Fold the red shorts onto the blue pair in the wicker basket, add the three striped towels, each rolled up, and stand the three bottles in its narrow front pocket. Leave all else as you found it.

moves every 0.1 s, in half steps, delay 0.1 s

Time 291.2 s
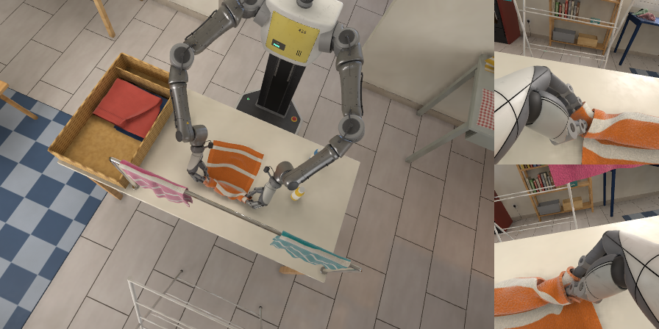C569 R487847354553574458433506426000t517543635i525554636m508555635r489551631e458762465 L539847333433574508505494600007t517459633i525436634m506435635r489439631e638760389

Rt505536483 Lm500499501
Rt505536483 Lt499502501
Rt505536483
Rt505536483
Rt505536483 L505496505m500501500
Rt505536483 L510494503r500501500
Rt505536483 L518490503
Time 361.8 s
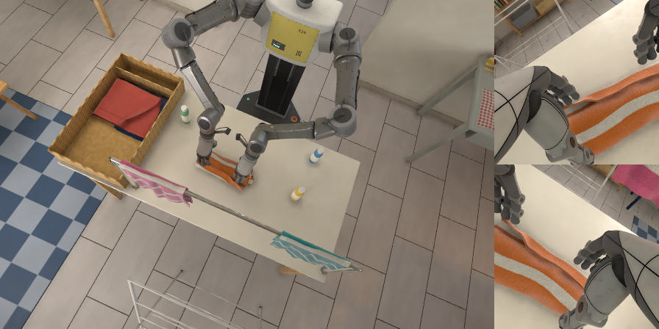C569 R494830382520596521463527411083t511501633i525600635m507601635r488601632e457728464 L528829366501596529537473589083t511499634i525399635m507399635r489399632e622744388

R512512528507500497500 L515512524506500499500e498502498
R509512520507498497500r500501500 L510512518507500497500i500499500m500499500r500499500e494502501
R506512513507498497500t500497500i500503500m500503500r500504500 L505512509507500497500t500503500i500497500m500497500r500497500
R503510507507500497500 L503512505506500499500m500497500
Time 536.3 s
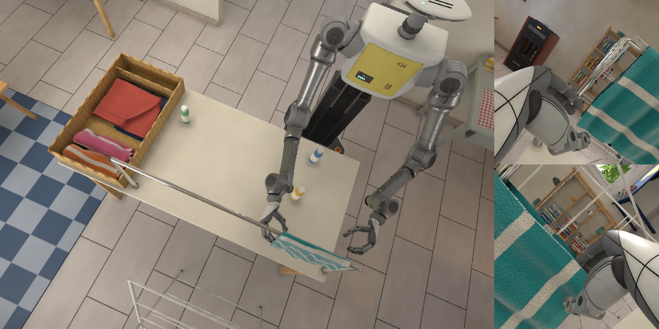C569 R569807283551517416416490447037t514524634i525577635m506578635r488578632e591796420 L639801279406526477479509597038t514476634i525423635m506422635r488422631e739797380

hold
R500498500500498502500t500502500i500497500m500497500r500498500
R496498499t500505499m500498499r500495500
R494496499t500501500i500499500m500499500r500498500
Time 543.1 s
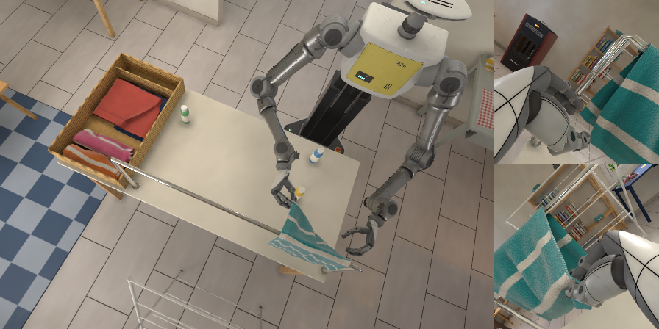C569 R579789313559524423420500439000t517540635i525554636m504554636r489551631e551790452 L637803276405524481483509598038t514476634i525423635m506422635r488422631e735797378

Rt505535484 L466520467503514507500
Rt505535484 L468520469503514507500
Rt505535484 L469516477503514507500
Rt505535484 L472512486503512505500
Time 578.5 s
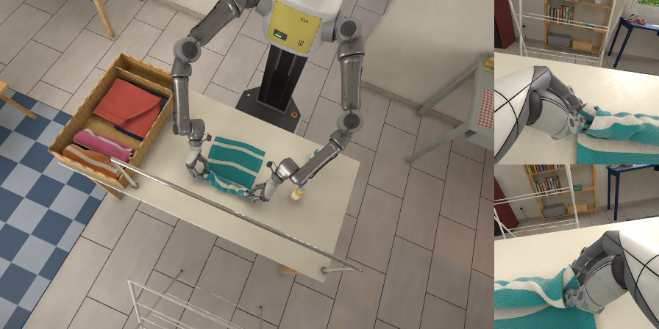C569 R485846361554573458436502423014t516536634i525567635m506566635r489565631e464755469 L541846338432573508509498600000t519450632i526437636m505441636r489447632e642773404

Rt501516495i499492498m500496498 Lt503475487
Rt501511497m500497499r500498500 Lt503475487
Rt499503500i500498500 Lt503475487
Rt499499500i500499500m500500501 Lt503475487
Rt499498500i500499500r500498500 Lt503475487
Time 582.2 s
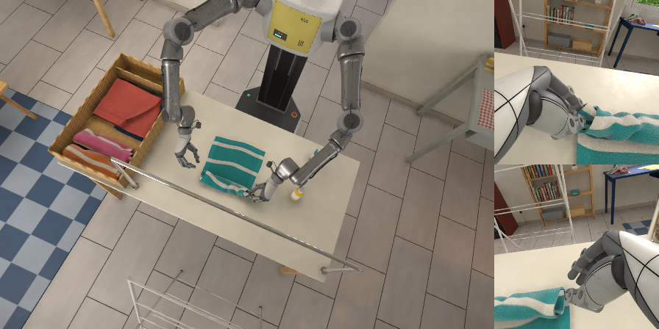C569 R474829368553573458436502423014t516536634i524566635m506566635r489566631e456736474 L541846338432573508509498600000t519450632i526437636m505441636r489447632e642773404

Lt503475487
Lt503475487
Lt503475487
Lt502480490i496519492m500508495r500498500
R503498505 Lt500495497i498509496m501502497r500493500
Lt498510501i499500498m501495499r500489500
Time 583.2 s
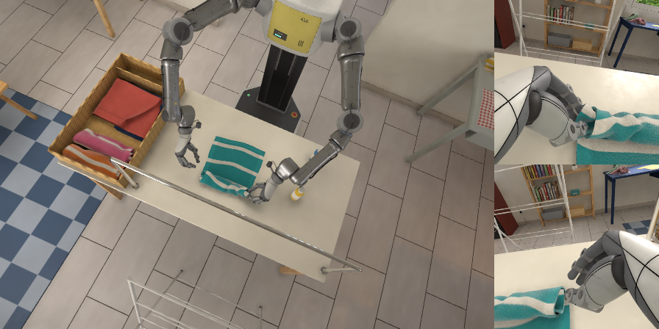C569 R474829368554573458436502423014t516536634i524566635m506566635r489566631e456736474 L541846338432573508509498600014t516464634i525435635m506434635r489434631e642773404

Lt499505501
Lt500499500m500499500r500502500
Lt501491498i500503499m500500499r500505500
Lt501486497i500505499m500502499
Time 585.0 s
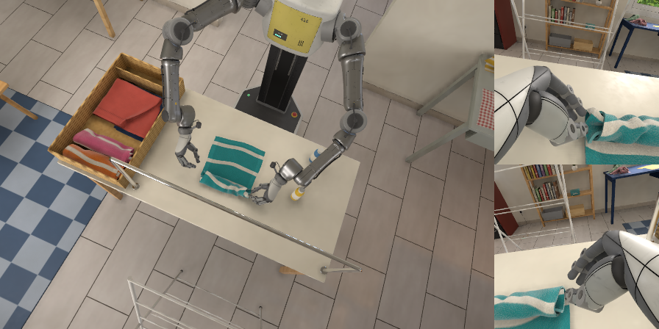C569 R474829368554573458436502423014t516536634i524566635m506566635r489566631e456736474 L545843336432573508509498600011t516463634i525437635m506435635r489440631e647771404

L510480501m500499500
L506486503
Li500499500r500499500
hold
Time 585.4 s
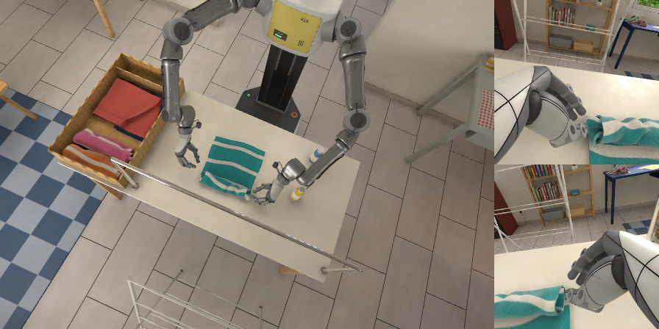C569 R474829368554573458436502423014t516536634i524566635m506566635r489566631e456736474 L547841336432573508509498600014t516464634i525434635m506434635r489434631e648770404

hold
L503492505
L505488505
L505482505
L505474505
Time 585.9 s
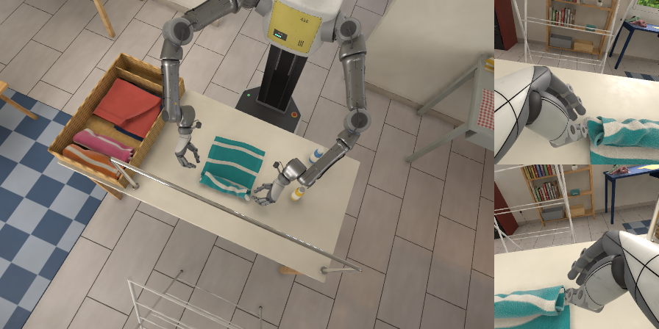C569 R474829368554573458436502423014t516536634i524566635m506566635r489566631e456736474 L548839336432573508509498600014t516464634i525434635m506434635r489434631e649769404

L505468505
L505464507
L505458509
L505454511
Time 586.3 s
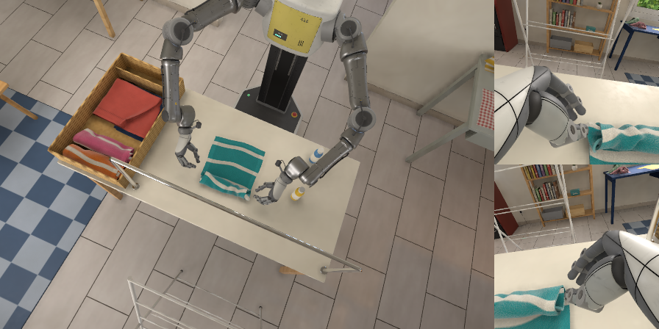C569 R474829368554573458436502423014t516536634i524566635m506566635r489566631e456736474 L549832336432573507509498600014t516464634i525434635m506434635r489434631e653763402

L503462510
L501470508
L501484506
L499494506
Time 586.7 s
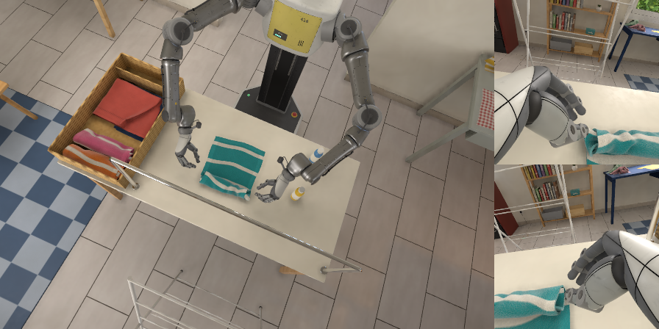C569 R474829368554573458436502423014t516536634i524566635m506566635r489566631e456736474 L549826336432573507509498600014t516464634i525434635m506434635r489434631e655759402

hold
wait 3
L499496508
hold
hold
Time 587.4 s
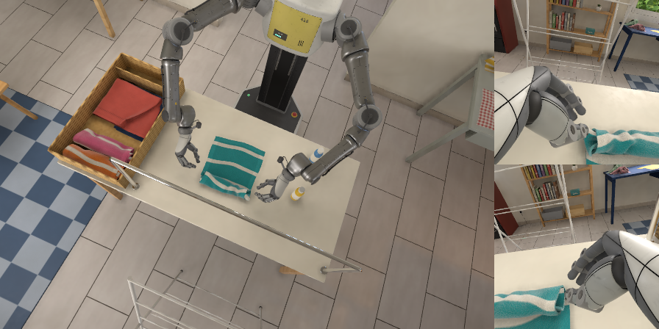C569 R474829368554573458436502423014t516536634i524566635m506566635r489566631e456736474 L549826337432573508509498600014t516464634i525434635m506434635r489434631e655759402

hold
R505482511 L503484510
R506464515 L508468515
R507446523 L511450520
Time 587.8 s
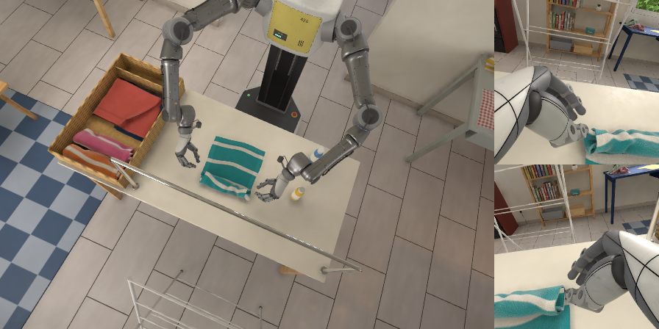C569 R474826368553573458436502423014t516536634i524566635m506566635r489566631e454734476 L549824337432573508509498600014t516464634i525434635m506434635r489434631e657757402

R510436530 L513438524
R512430532 L515432524500502500500
R512430530 L515434524
R514430528 L515436522
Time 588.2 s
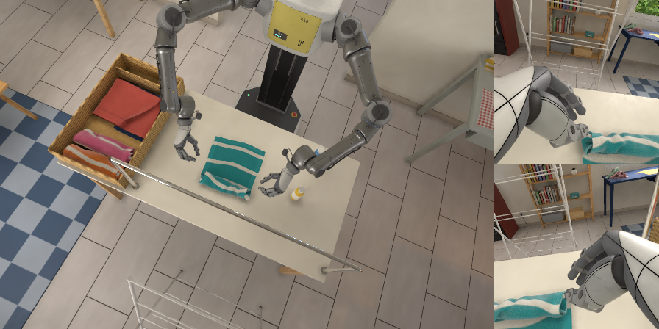C569 R474812373553573458436502423014t516536634i524566635m506566635r489566631e447726485 L552811341432573507509499600014t516464634i525434635m506434635r489434631e664748402

R514432526 L515438520
R511446522 L512448518
R507462519 L506462515
R507480511 L503482508
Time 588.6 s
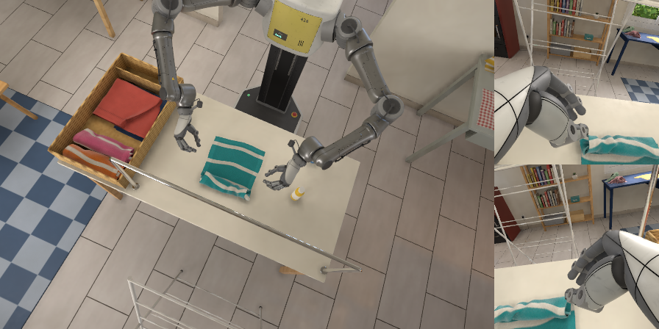C569 R476799378553573458436502423014t516536634i524566635m506566635r489566631e446717491 L555799345432573508510499600014t516464634i525434635m506434635r489434631e669742403

L501494504
hold
R505500505 L499498504
hold
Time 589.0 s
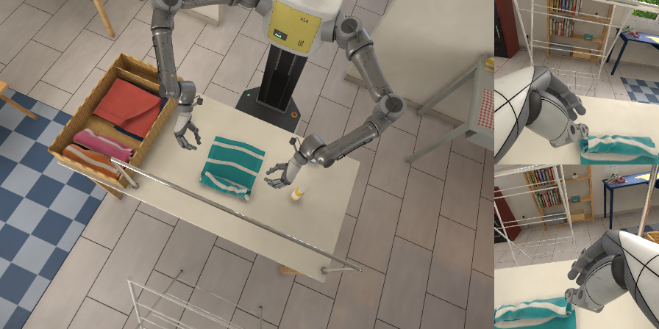C569 R476798378553573458436502423014t516536634i524566635m506566635r489566631e446716491 L556798345432573508510498599014t516464634i525434635m506434635r489434631e669742404

hold
hold
hold
R502500502 L500500500
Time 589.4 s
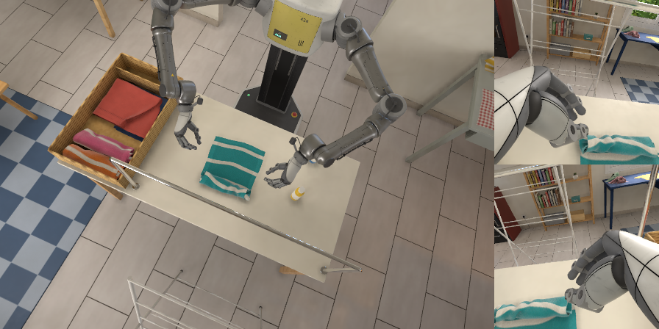C569 R476797378553573458436502423014t516536634i524566635m506566635r489566631e446716491 L555798346432573508510498599014t516464634i525434635m506434635r489434631e669742404

hold
hold
L502498502
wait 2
L499498504
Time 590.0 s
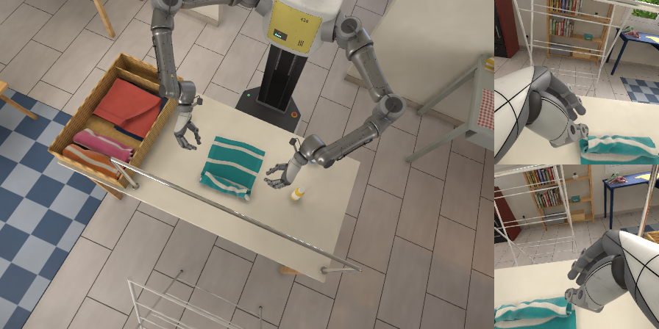C569 R476797378553573458436502423014t516536634i524566635m506566635r489566631e446716490 L556798345432573508510498599014t516464634i525434635m506434635r489434631e669742404

L495496505503498505500e492496497
L488496510509496509500e490502497
L482494514516492514500e488506496
L475492519523488521500e486508496
L469488520528484528500e481504493
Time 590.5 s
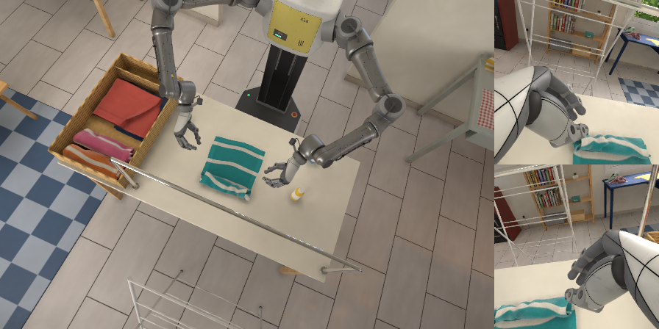C569 R476797378553573458436502423014t516536634i524566635m506566635r489566631e446716490 L552797347426566511506490599014t516464634i525434635m506434635r489434631e668742403

L464488523536480533500e479510493
L460484525545478539500e477514493
L456482524553474542500e475510492
L457482520558470545500e473510492
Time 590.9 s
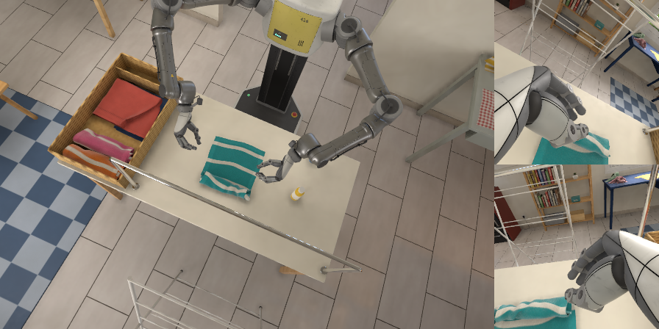C569 R476798378553573458436502423014t516536634i524566635m506566635r489566631e446716490 L543793351409539514497460592014t516464634i525434635m506434635r489434631e664742402

L457480518564468548500e477516495
L460480514572464551500e475518494
L462484509577460553500e473514494
L465488503583458554500e469516493
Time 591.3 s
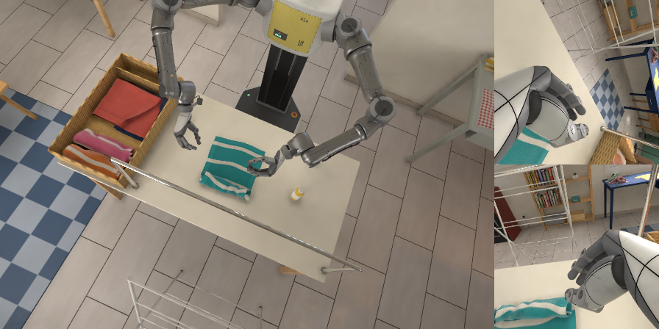C569 R476798378553573458436502423014t516536634i524566635m506566635r489566631e446716490 L533788353400499498500419558014t516464634i525434635m506434635r489434631e659744400

L470494498589456553500e467516493
L475502494591454553500
L479510491595452554500
L483518490597452554500
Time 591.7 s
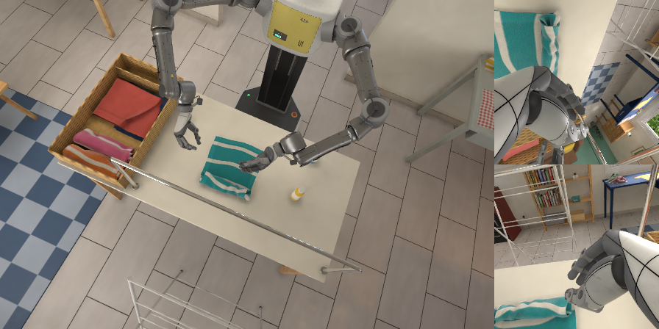C569 R476797378553573458436502423014t516536634i524566635m506566635r489566631e446716490 L527786349415475454529404498014t516464634i525434635m506434635r489434631e652745399

L490528488597450554500e466526497
L493536489597448554500e464514497
L493540491595446554500e466520499
L497548495594446552500e468520499
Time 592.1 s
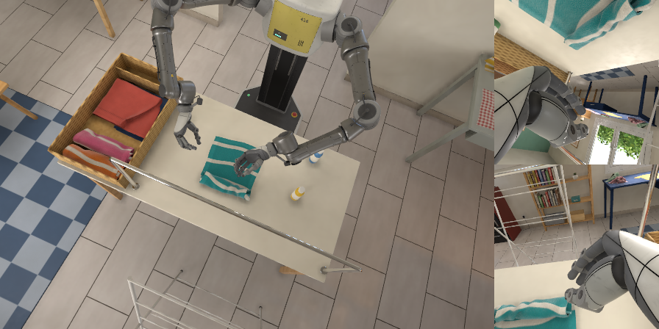C569 R476798378553573458436502423014t516536634i524566635m506566635r489566631e446716490 L526794344449498414572445458014t516464634i525434635m506434635r489434631e645748398

L498550498590446551500e468516499
L500552498585444553500e464514499
L502550500578444550500e464514499
L504548501572444547500e469512502
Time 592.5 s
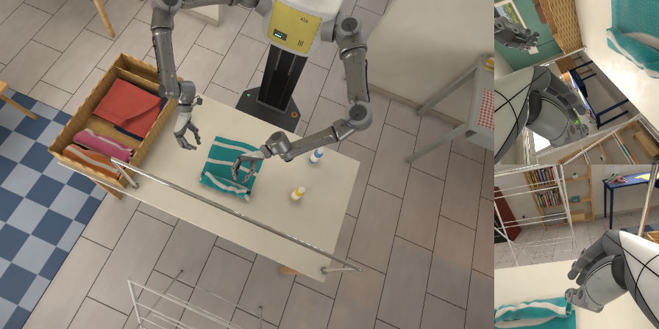C569 R476798378554573458436502423014t516536634i524566635m506566635r489566631e446716490 L527808342478545413597505478014t516464634i525434635m506434635r489434631e639750398

L504546503566446546500e469512502
L506542503558448545500e471510502
L508540503551448540500e471510502
L508534501545450537500e471508502
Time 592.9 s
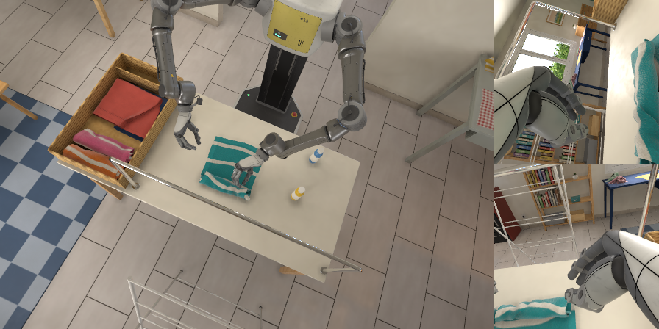C569 R476798378554573458436502423014t516536634i524566635m506566635r489566631e446716490 L528820343488577438588537529014t516464634i525434635m506434635r489434631e633751398

L508532501540456534500e477508503
L510526499532460529500e476506501
L510522501525464524500e476506501
L510518501520470519500e483506504
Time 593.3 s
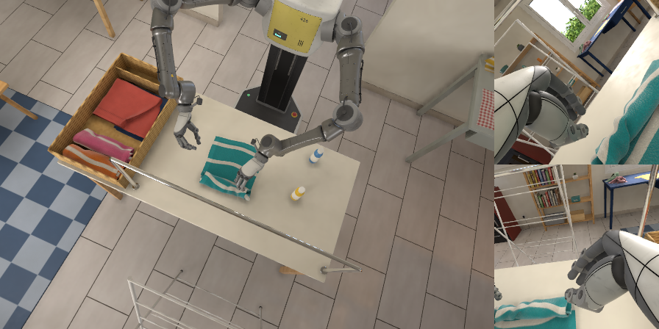C569 R476798378554573458436502423014t516536634i524566635m506566635r489566631e446716490 L529828344485589458562542566014t516464634i525434635m506434635r489434631e630752399

L508512499516476514500e482506501
L506510501510482512500e486504502
L506506503507488507500
hold
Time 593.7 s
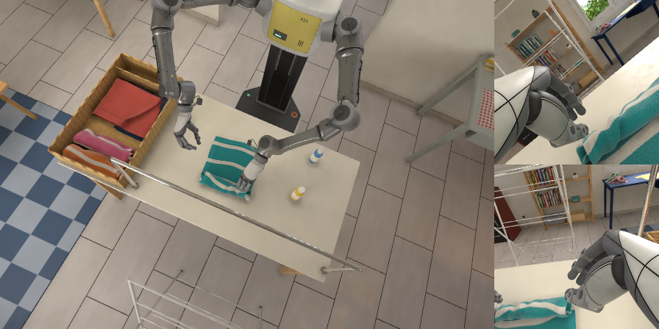C569 R476797378554573458436502423014t516536634i524566635m506566635r489566631e446716490 L531831344481592465545539580014t516464634i525434635m506434635r489434631e628752399

hold
L502498500500500500500
hold
hold
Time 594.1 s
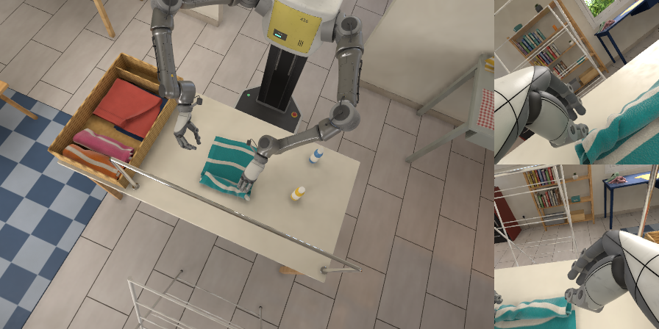C569 R476798378554573458436502423014t516536634i524566635m506566635r489566631e446716490 L531832344481592466544539581014t516464634i525434635m506434635r489434631e628752399

L502498502
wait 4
R510498501499504494500
R516498498500508486500
R521496497501512476500e506508487
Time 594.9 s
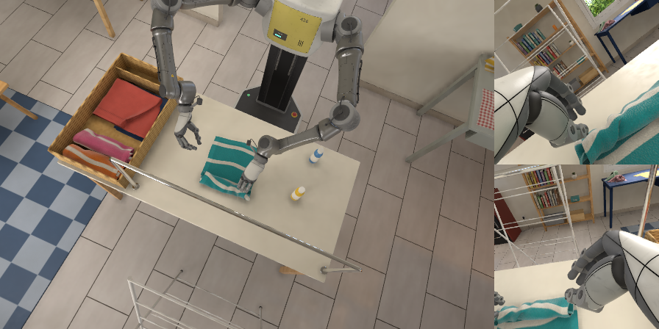C569 R477797377556570457434506425014t516536634i524566635m506566635r489566631e446717491 L531832344481592466544539581014t516464634i525434635m506434635r489434631e628752399

R529494494501516466500e508506483 L504498501
R536492491500522458500e509512481
R540492488503526448500e509514481
R541490484505530438500e509520479
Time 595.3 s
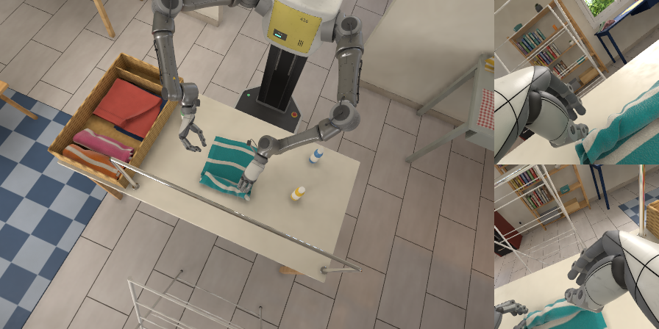C569 R484795374568551448429530436014t516536634i524566635m506566635r489566631e447719488 L531832344481592466544539581014t516464634i525434635m506434635r489434631e628752399

R539486479504536430500e507522479
R539486479507540420500e511524481
R535486479510544415500e513524478
R527490478511548409500e513528478
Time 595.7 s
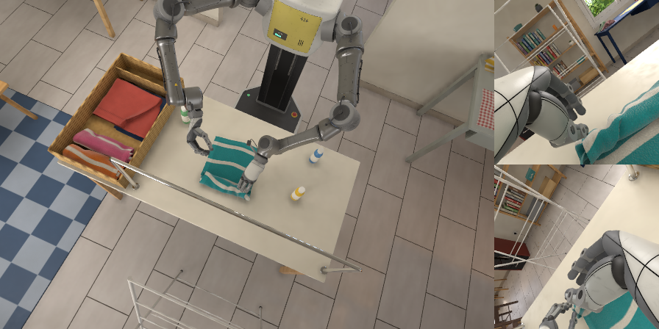C569 R491791367568512428444573460014t516536634i524566635m506566635r489566631e449722484 L531832344481592466544539581014t516464634i525434635m506434635r489434631e628752399

R524492475514550403500e511540479
R518496474514552399500e509540481
R511506477517556393500e511540479
R507512481518558389500e513540478
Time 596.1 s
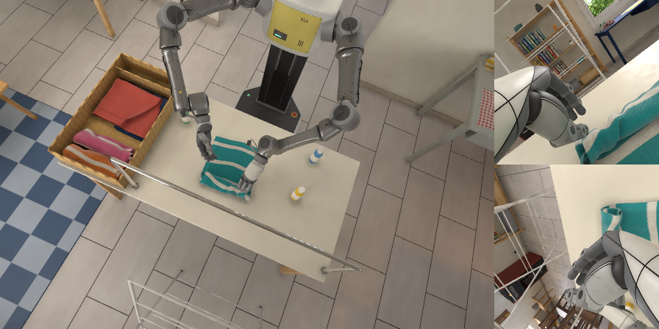C569 R492789360529482406503598482014t516536634i524566635m506566635r489566631e451727480 L531832344481592466544539581014t516464634i525434635m506434635r489434631e628752399

R503520482518558389500e513542480 Le496504501
R500528484518558387500e513544482
R500536488518558387500e513544480
R503542492518558389500e515544482
